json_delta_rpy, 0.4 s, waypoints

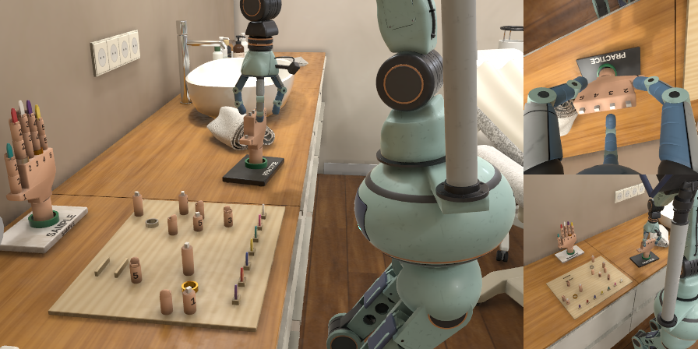R 308 -135 164, 2 0 -100, 79 62 2, 76, tips 0 -46 147, 39 22 147, -40 23 147. Base. Camera 150 1108 482, 12 -93 -36, -99 -12 -1

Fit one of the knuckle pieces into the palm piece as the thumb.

{"arm": {"position": {"x": 4.1, "y": 72.0, "z": 20.7}, "rotation": {"roll": 0.4, "pitch": 0.3, "yaw": -3.8}, "grip": 0.31, "thumb": {"thumb_x": 0.0, "thumb_y": 18.4, "thumb_z": 0.1}, "index": {"index_x": -15.4, "index_y": -8.3, "index_z": 0.1}, "middle": {"middle_x": 13.9, "middle_y": -8.3, "middle_z": 0.1}}, "base": {"forward": 0.1, "left": 0.0, "turn_left": 0.0}}
